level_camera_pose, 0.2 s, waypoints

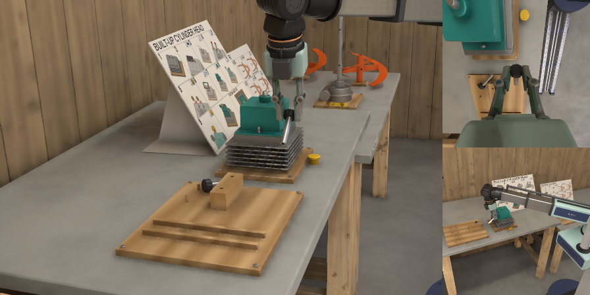R 119 306 1113, 7 97 23, 95 0 -31, 22. Base. Camera 446, -1 32 95, 100 4 0
R530576528507597523595500469022 B500500500

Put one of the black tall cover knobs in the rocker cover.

R527574531494593537599500515000
